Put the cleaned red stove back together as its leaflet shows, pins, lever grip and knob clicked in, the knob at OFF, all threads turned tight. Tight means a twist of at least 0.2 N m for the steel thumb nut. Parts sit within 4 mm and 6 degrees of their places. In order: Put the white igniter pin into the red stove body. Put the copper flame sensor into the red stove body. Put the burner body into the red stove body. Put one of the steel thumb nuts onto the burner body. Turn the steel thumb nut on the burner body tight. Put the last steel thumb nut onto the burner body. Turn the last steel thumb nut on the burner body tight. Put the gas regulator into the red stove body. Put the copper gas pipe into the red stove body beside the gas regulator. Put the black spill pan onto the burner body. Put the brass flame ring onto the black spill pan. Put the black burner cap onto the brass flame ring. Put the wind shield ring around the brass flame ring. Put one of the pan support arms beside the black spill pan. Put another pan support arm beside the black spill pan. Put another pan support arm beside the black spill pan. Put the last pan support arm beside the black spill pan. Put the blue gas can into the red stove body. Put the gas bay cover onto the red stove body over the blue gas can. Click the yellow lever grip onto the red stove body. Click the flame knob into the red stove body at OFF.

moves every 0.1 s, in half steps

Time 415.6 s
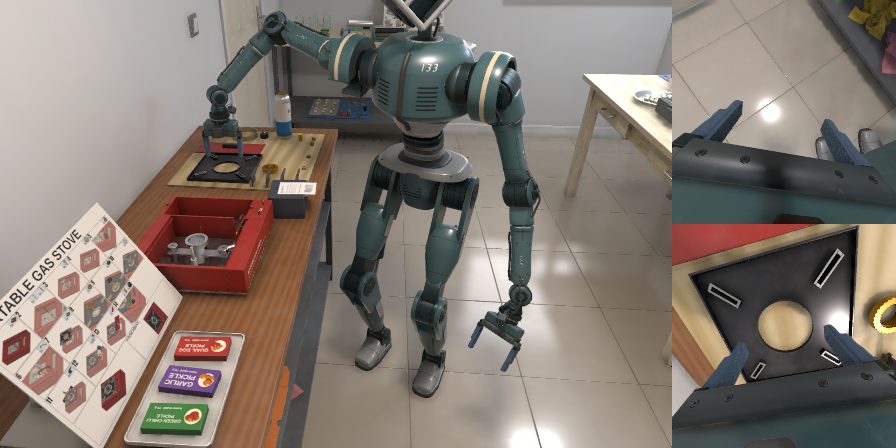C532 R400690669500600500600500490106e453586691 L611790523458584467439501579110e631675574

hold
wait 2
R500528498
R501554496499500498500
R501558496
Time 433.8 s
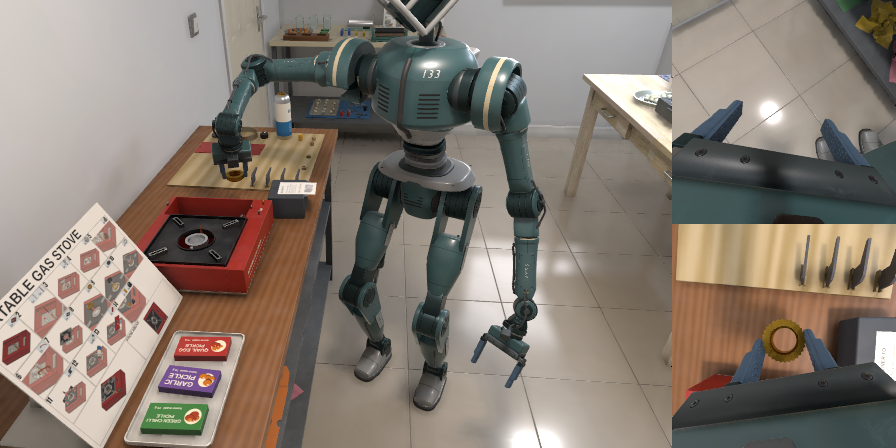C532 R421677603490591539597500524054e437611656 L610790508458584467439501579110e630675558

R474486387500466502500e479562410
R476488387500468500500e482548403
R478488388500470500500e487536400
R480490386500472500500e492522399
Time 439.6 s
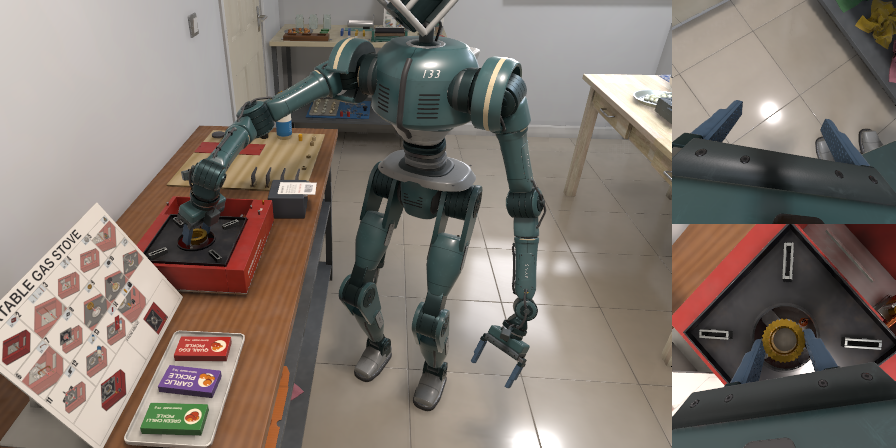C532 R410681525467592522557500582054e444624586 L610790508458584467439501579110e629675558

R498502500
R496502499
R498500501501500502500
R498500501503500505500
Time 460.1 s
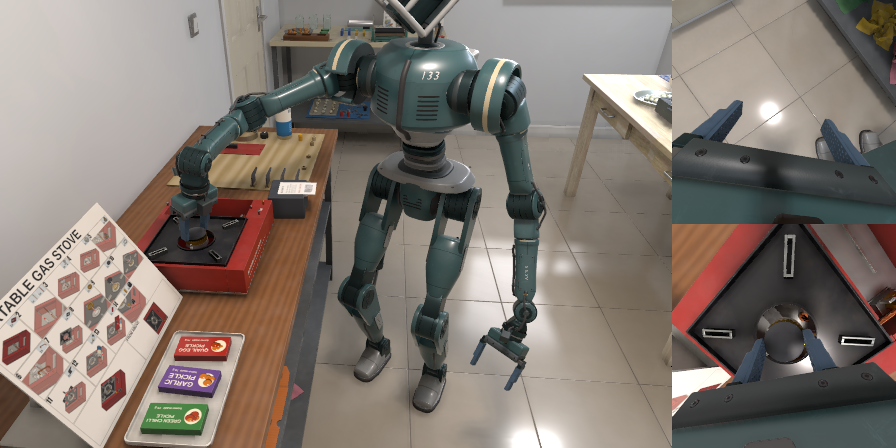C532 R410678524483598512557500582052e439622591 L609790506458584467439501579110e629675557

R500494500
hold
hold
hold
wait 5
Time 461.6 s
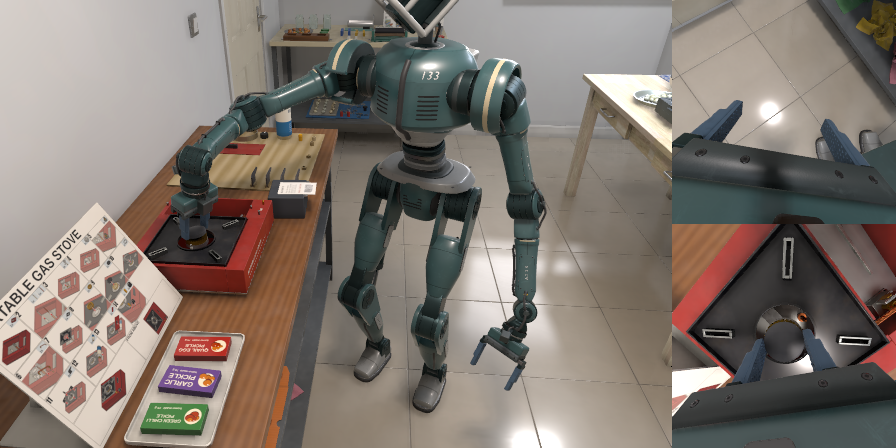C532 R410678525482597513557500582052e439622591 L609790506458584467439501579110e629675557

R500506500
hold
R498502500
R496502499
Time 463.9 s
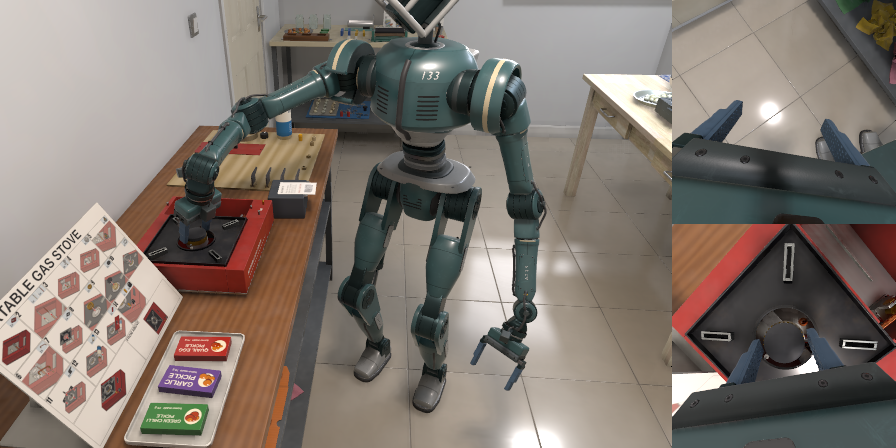C532 R409679525474595519557499582062e440623588 L609790506458584467439501579110e629675557

R501476504
R503468530499500498500
R506470559
R508480586497500495500
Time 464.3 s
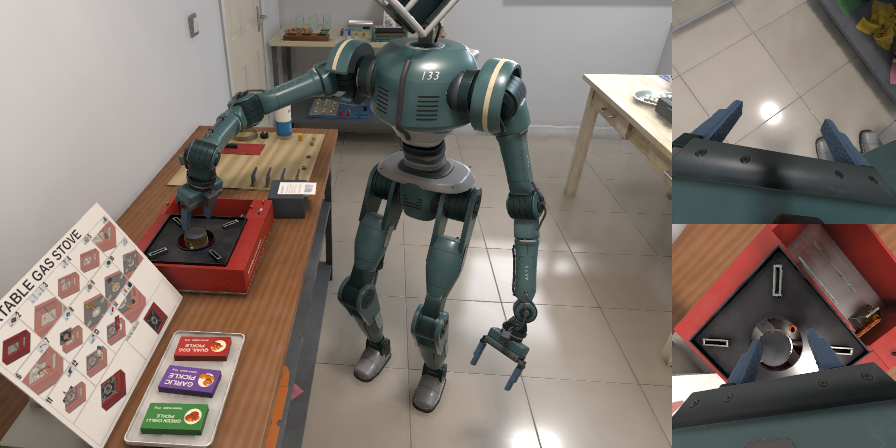C532 R410673533474595518557500583062e437621596 L609790506458584467439501579110e629675557

R511490599497500495460e467492611
R511498608497502495460
R513502608498502493464
R513504608498500493500
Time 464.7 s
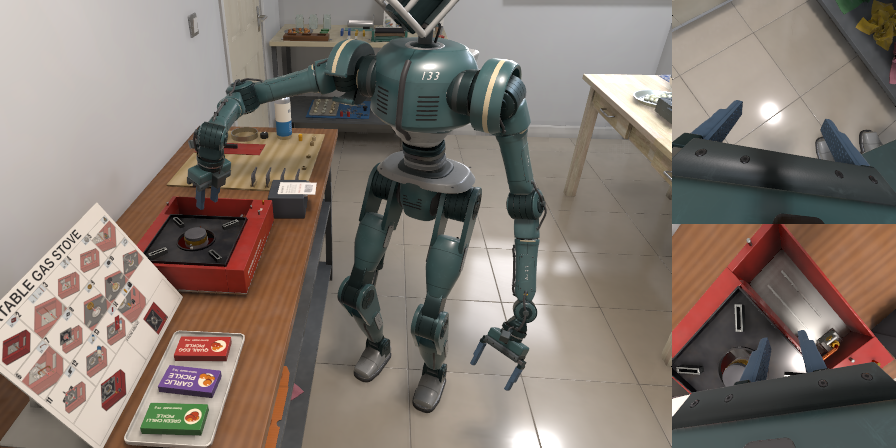C532 R413672555478596515557500582035e431620619 L609790506458584467439501579110e630675557

R511504608498500493500
R510504610497500495500
R511504608497500495500
R511504608498500493500
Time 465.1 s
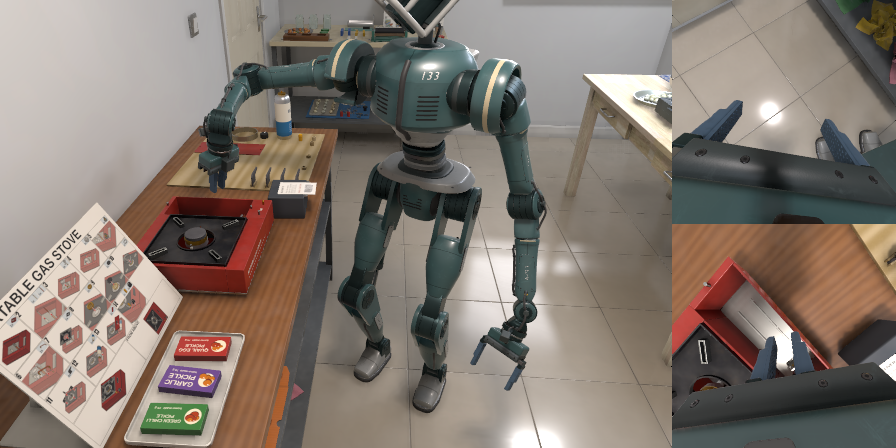C532 R414673575481597513557500582021e433614643 L609790506458584467439501579110e630675557

R511504608498502493500
R511504608497502495500
R513504606497500495500
R511504606498500493500
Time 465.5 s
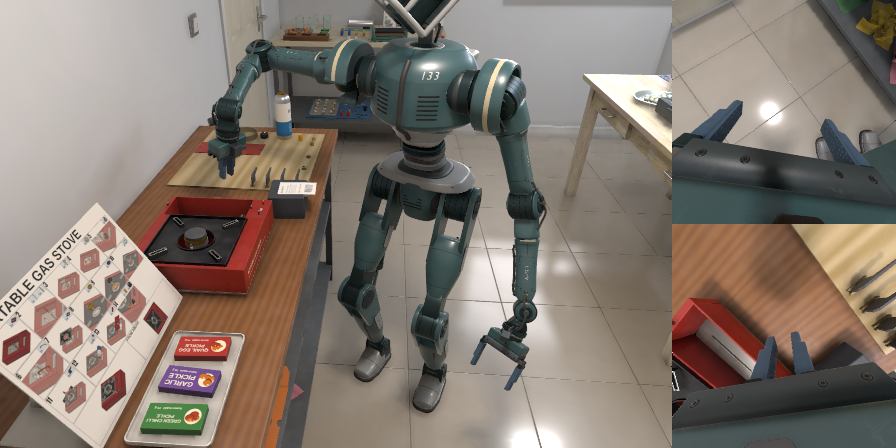C532 R417674600485598511557500582021e440601663 L609790506458584467439501579110e630675557

R511504608496500493500
R511504608495500495500e564434565
R513502608497500495500e566444557
R511502606497500495500
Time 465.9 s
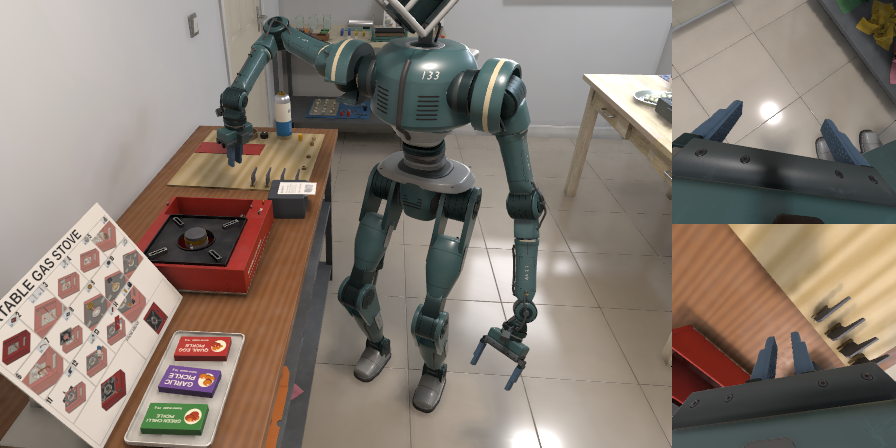C532 R419675623489599508557500582021e454587677 L609790506458584467439501579110e629675557

R511504606497500495500
R511504608498502493500
R511504606498502493500
R510502593497500495500
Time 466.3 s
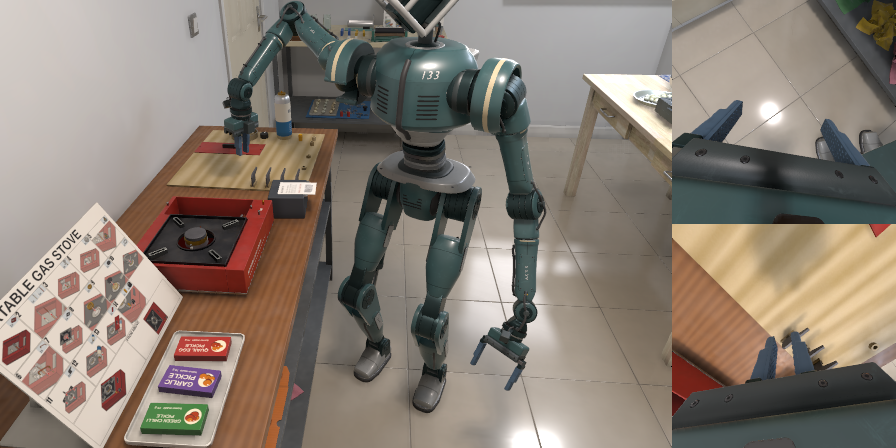C532 R422676645493600505558500581021e467577685 L609790506458584467439501579110e629675556

R509502574e543488519
R504502542
R500500516500500498500
hold
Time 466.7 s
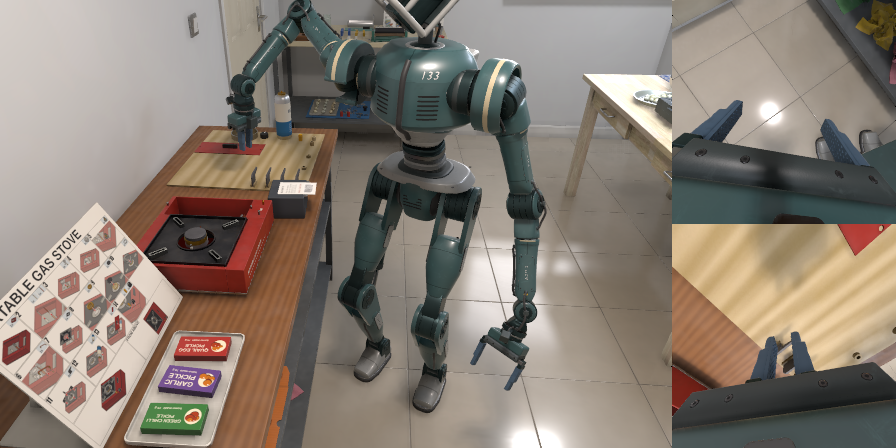C532 R422676653494600505558500582021e473575688 L609790506458584467439501579110e629675557

R500500498500500500500
hold
hold
B499499500
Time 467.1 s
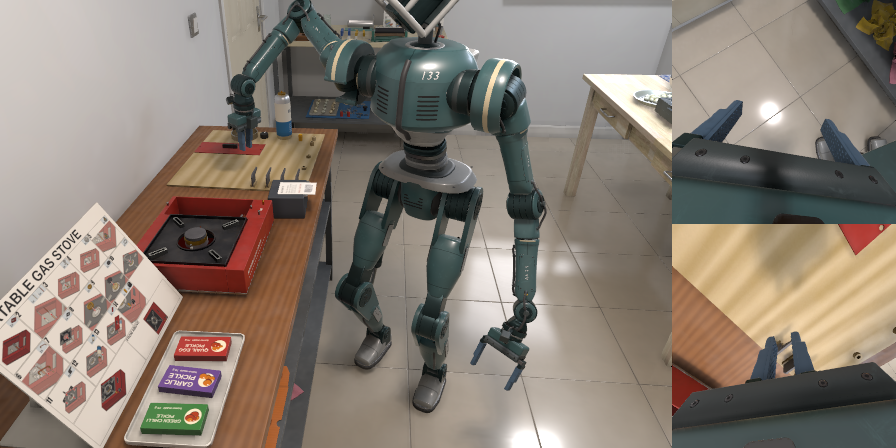C532 R422676653494600505558500582021e473575688 L609790506458584467439501579110e629675557

B494497500
B484492500
B472486500
B462481500
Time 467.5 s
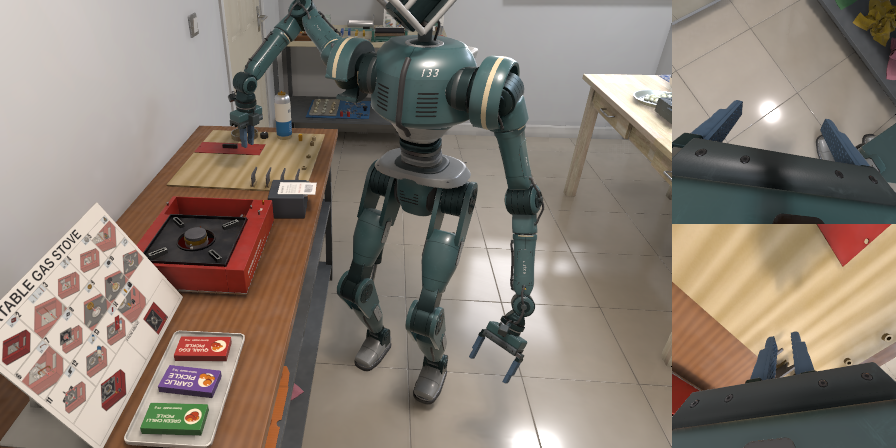C532 R423676662494600505558500582021e474575694 L609790515458585467439501579110e630675563

B453477500
B447473500
B443471500
B441470500
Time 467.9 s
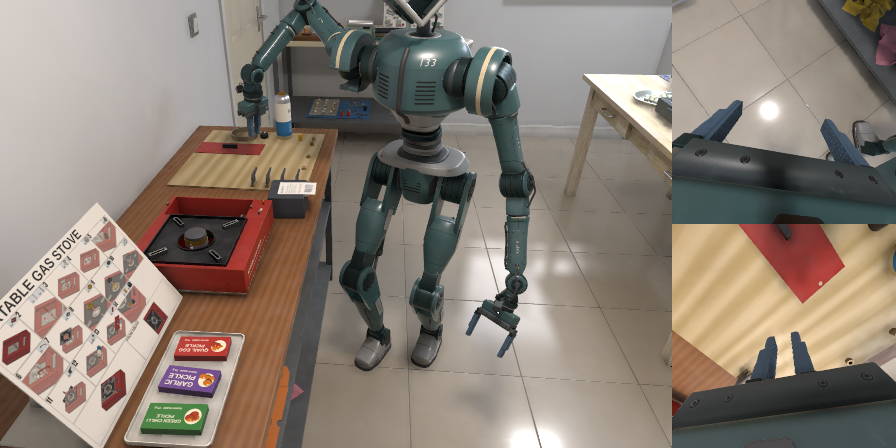C532 R426676687494600505558500582021e476575718 L612790540458584467439501579110e632675587

B442471500
B445473500
B451475500
B458479500
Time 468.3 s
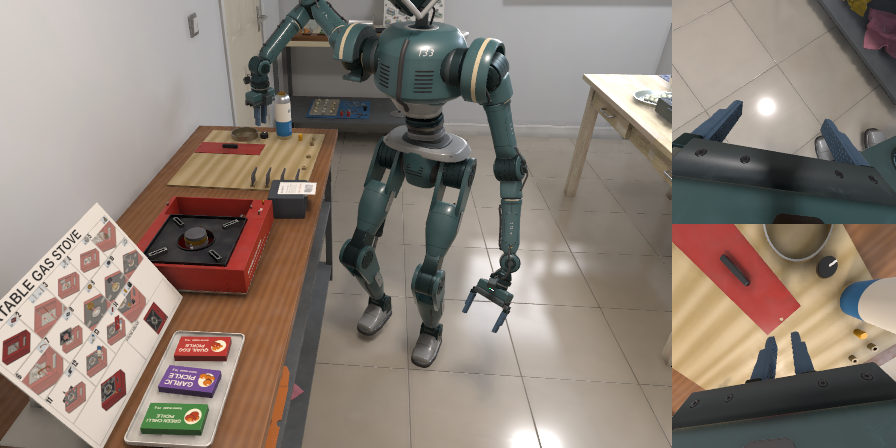C532 R428676712494600504558500582021e479575744 L614789566458584466439501579110e635675613

B468484500
B479489500
B490495500
hold
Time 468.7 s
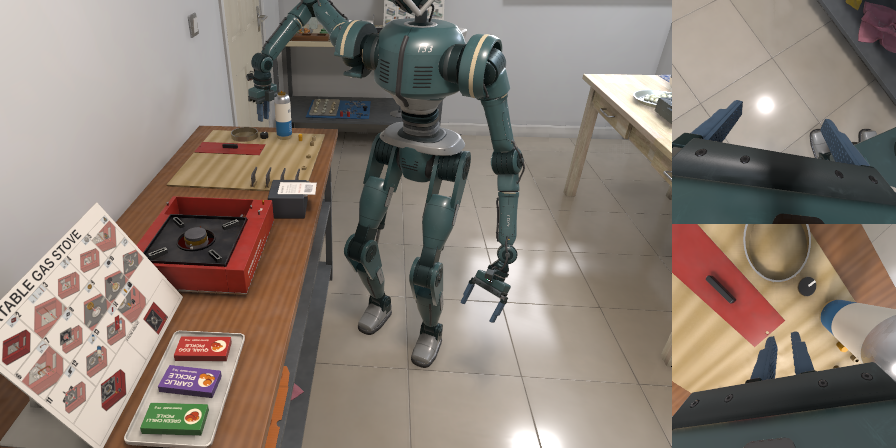C532 R429676721494600504558500582021e480575755 L615789574458584466439501579110e636675625

hold
hold
hold
hold
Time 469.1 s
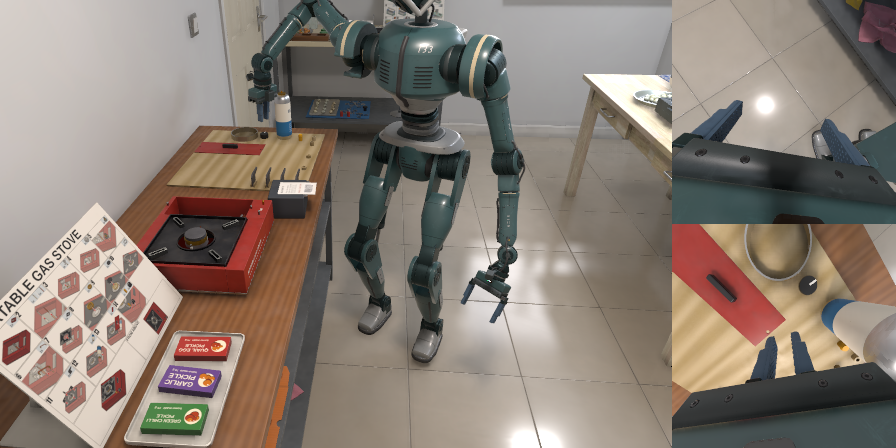C532 R429676720494600505558500582021e480575755 L615790574458584467439501579110e636675624

hold
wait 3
R473512510499500498500
R443522521
R421532530497502495500
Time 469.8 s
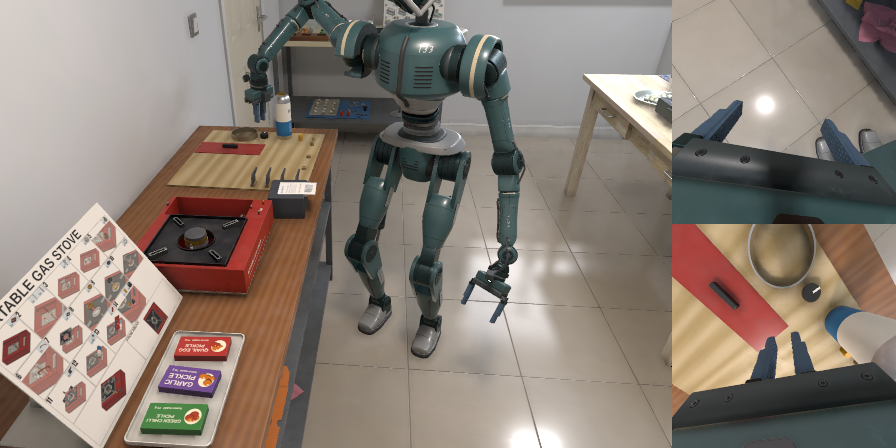C532 R423678722495600504558500582021e476578754 L615790574458584467439501579110e636675624

R416534533497502495500
R413534534497502495500
R413534534497502497500
R423530531497500497500
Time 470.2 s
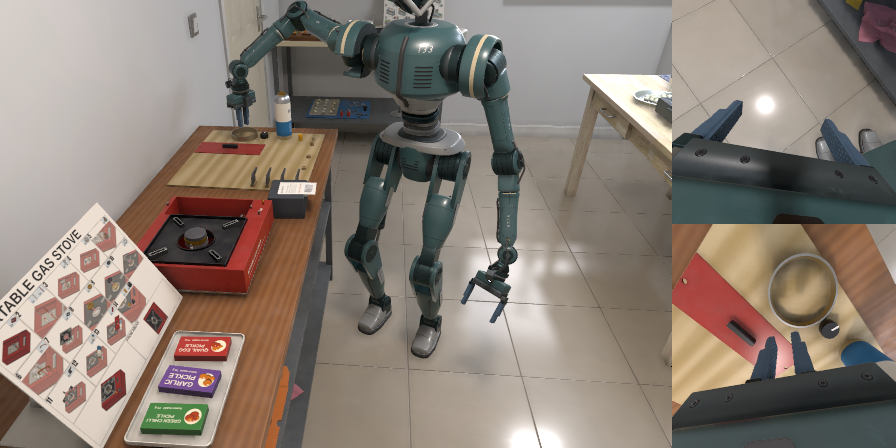C532 R405685729499600501559500581021e465588750 L615790574458584467439501579110e636675624

R439524524499500498500
R464512512
R486504505
hold
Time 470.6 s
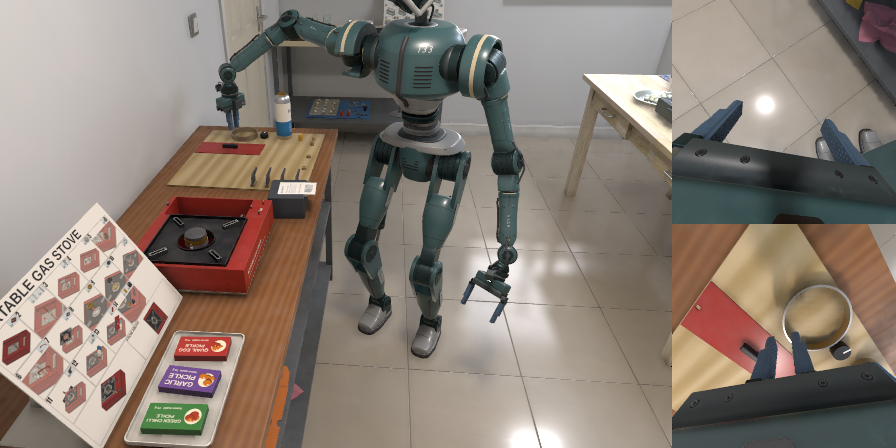C532 R397689732500600500559500581021e459593745 L615790574458584467439501579110e636675624

hold
hold
hold
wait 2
R500528500498500500500
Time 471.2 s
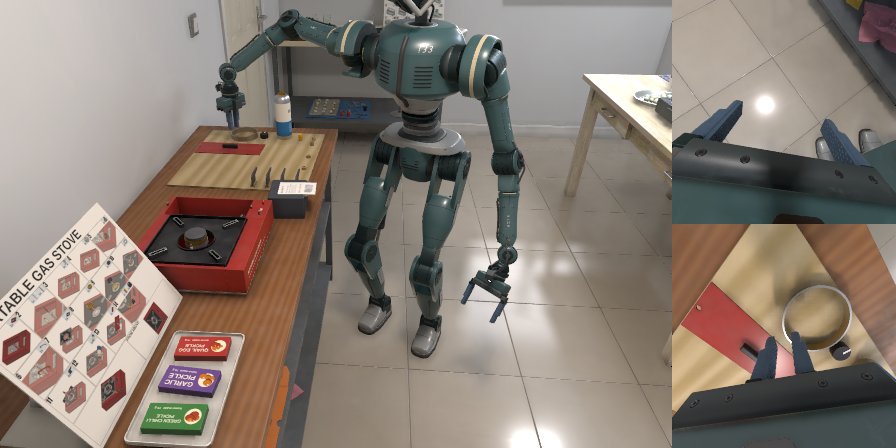C532 R397689732500600501559500581021e459593746 L615790574458584467439501579110e636675624

R498554501
R498558500499502498500
R498544500
R500524500500500500500
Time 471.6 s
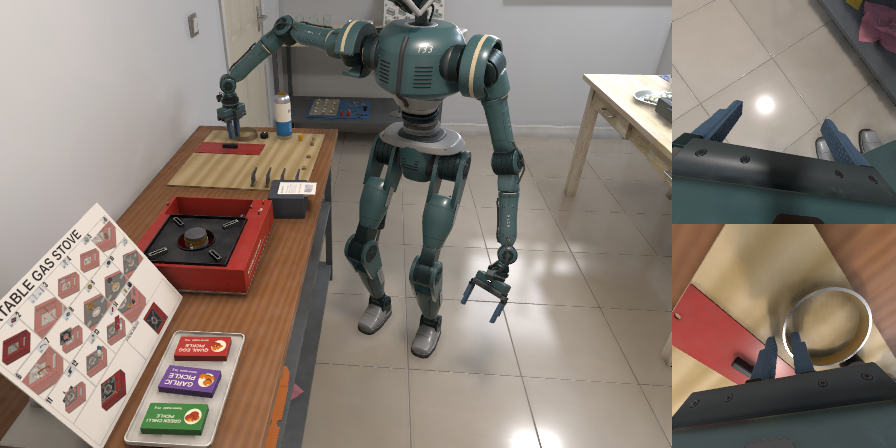C532 R397700732501600499560500580021e455598741 L615790574458584467439501579110e636675624

hold
hold
R502498500500500500479
hold
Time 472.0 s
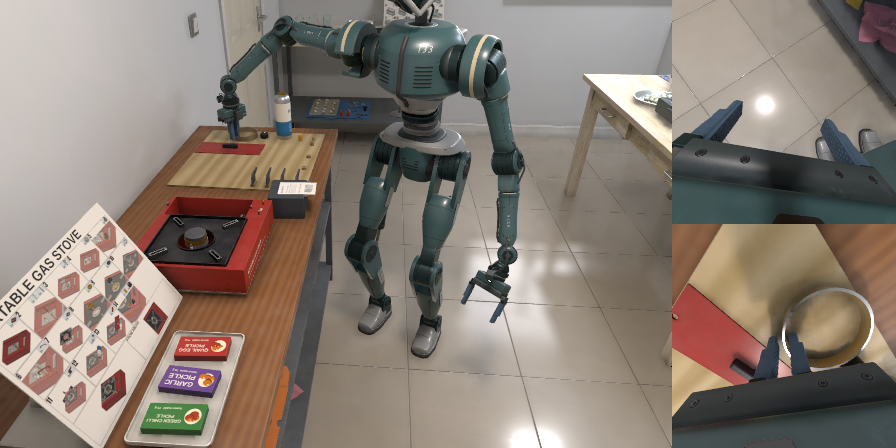C532 R397700733501600499559500580011e455598741 L615790574458584467439501579110e636675624

R500500500
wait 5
R500502498
hold
hold
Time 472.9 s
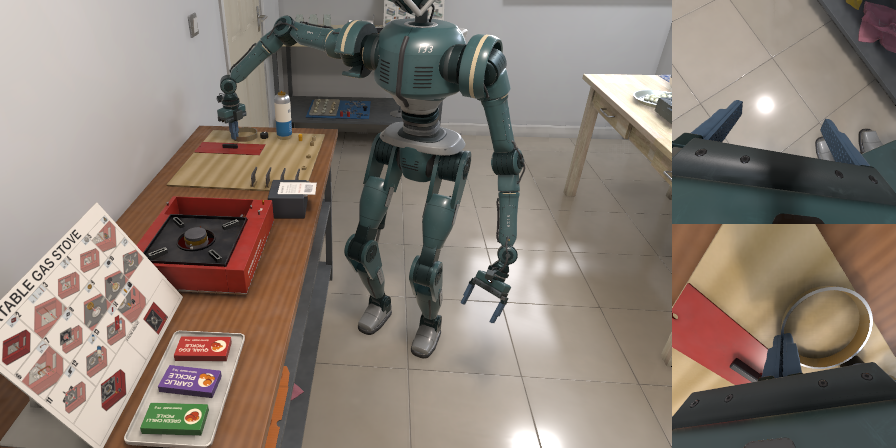C532 R397700732501600499559500580002e455598741 L615790574458584467439501579110e636675624

R499484471500510500500
R498464440500522500500
R496454415500530500500
R497458403500536500500
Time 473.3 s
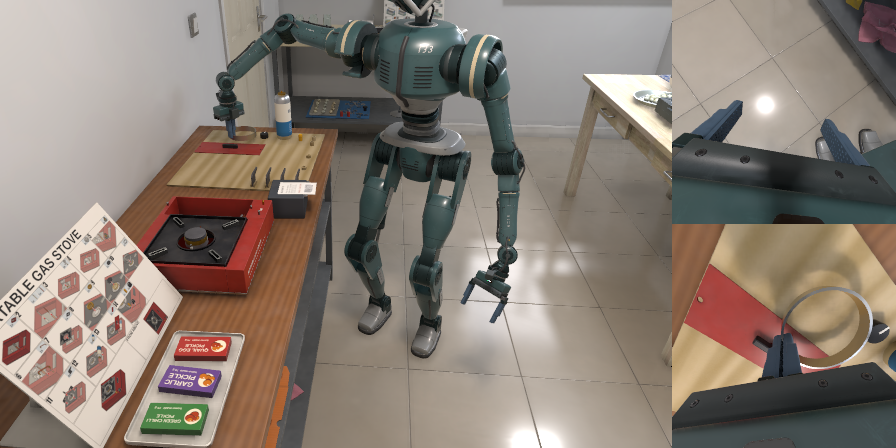C532 R396693719501600499572500570002e455596742 L615790574458584467439501579110e636675624

R495468394500538500500
R495474392500540500500
R496476390500540500500
R496476390500540500500
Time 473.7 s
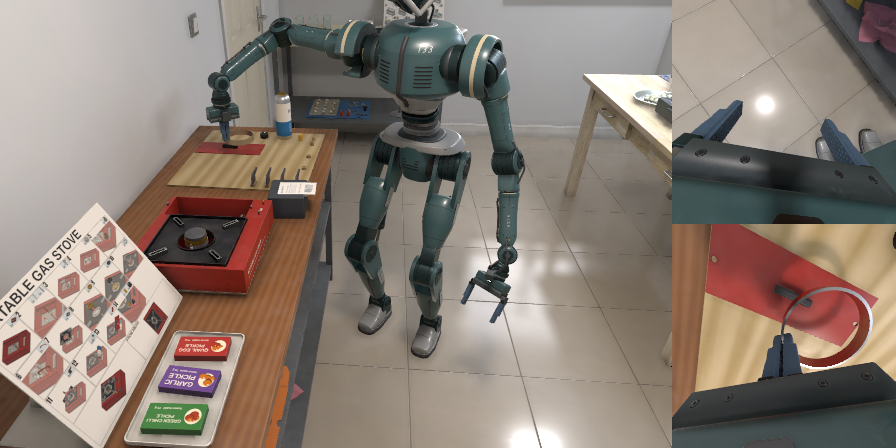C532 R396687696500600499588500547002e451598737 L615790574458584467439501579110e636675624

R496478390500538500500
R495478392500538500500
R496478390500540500500
R495478392500540500500
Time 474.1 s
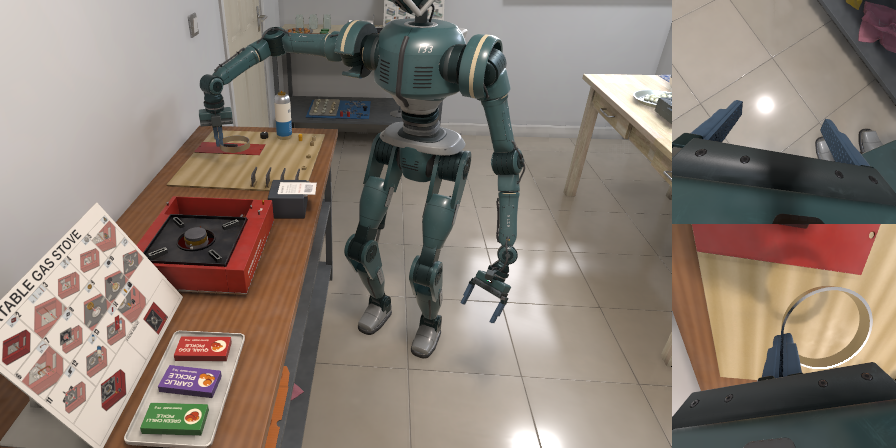C532 R395682673501600500598500520002e445604727 L615790574458584467439501579110e636675624

R497478392500540500500
R497476392500540502500e470518429
R498476390500540502500
R496476390500538502500
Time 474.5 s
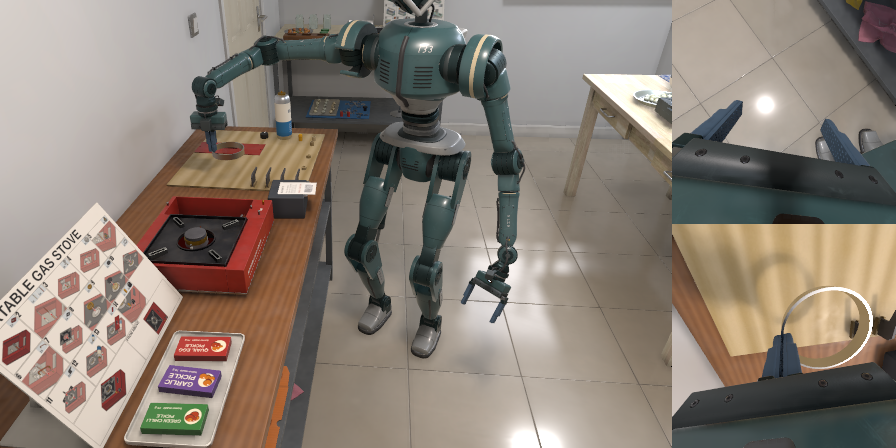C532 R394677650500600500600500492002e439609713 L615790574458584467439501579110e636675624

R498480390500538500500
R495478392500540500500
R495476392498540500500
R497476394500538500500
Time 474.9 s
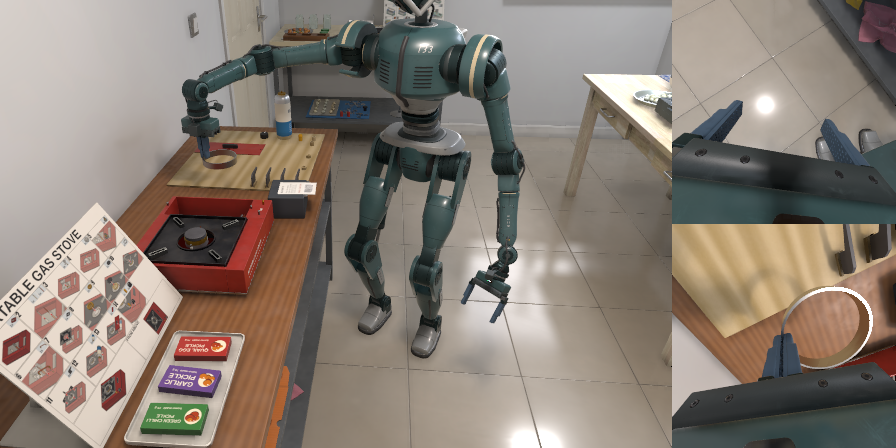C532 R394673627500600500593500464002e436612692 L615790574458584467439501579110e636675624

R497480403500534500500
R499484421500528502500
R498490456500516502500
R499496485
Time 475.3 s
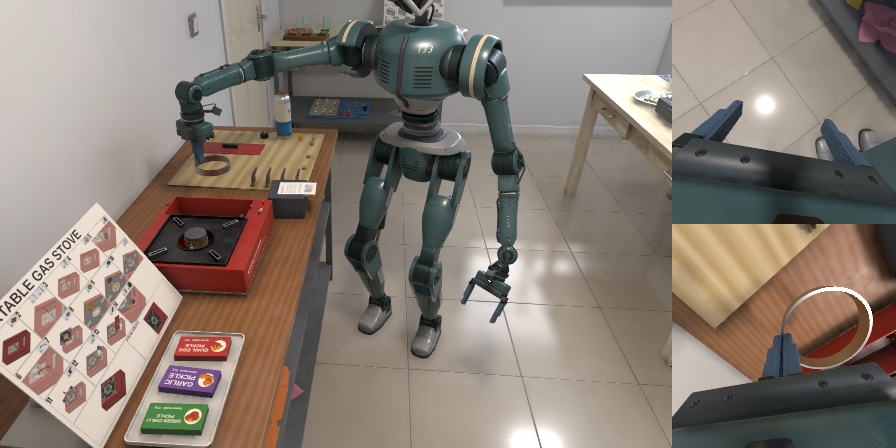C532 R394670614500600500586500449002e438612675 L615790574458584467439501579110e636675624

hold
hold
hold
B501501500
B507503500
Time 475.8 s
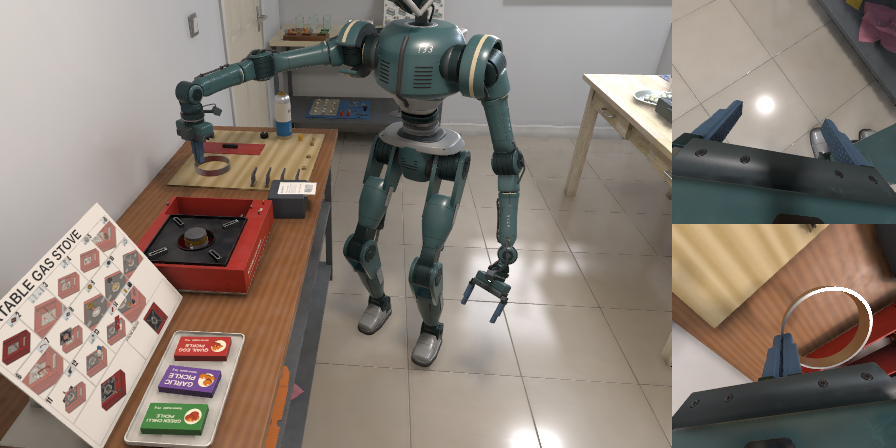C532 R394670614499600500586500449002e438612675 L615790574458584467439501579110e636675624

B517508500
B529514500
R499502496500500498500 B540520500
B548524500
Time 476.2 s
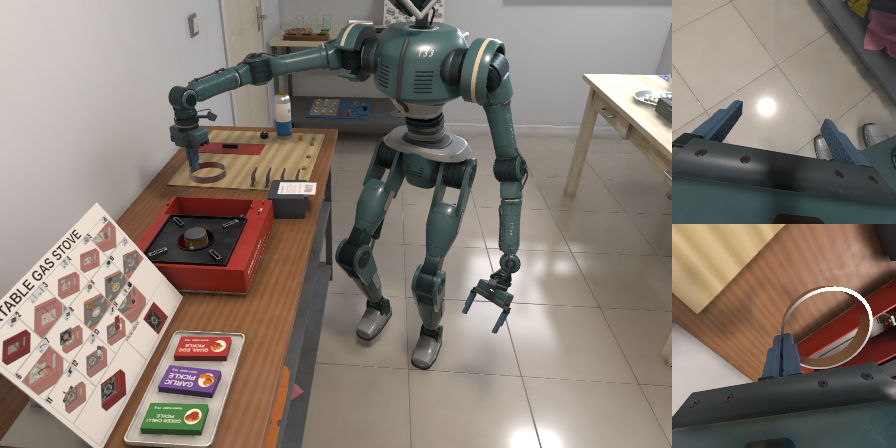C532 R392670602500600500586500449002e437612663 L614789562458584466439501579110e635675612

B554527500
B558528500
B558529501
B556528501
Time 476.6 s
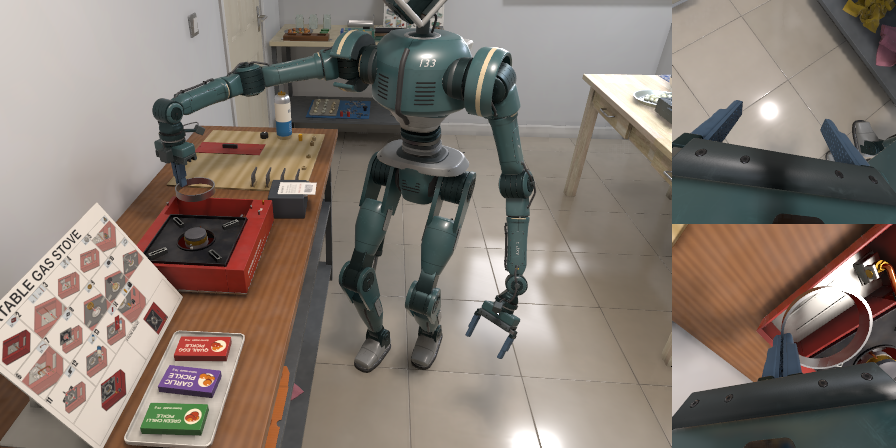C532 R389670572500600500586500449002e434612636 L611790532458585467439501579110e632675586

B550525500
B542521500
B532516500
B521510500
